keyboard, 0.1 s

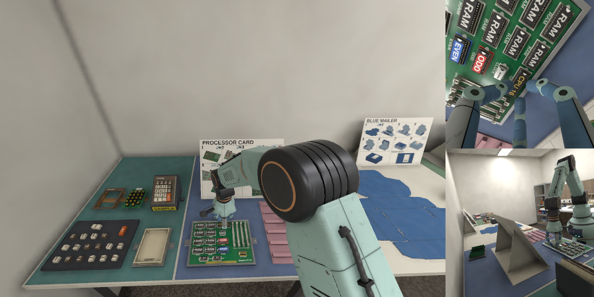R 4 652 410, 0 100 -1, -4 1 100, 23, tips 0 -19 147, 17 10 147, -17 10 147. Base. Camera 690, 0 56 83, 100 0 0

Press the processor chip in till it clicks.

> s1 x11 thumb 0 3 0 index -3 -2 0 middle 2 -1 0
